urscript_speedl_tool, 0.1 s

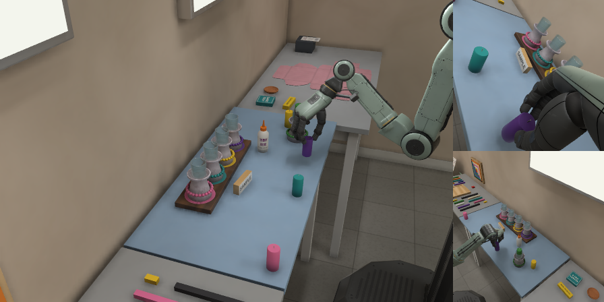R 289 766 1341, 0 100 0, -95 0 -32, 28, tips 20 33 148, 31 79 150, 8 80 150, -13 48 74. Base. Camera 1699, 0 52 85, 100 1 0

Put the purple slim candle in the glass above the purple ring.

speedl(in_tool([-0.104, 0.129, -0.201, -0.02, 0.02, -0.07]), a=5)
rq_move(226)
set_thumb([0.000, 0.000, 0.000])
set_index([0.000, 0.000, 0.000])
set_middle([0.000, 0.000, 0.000])
set_ring([0.000, 0.005, -0.010])
set_base([0.000, 0.000, 0.00])
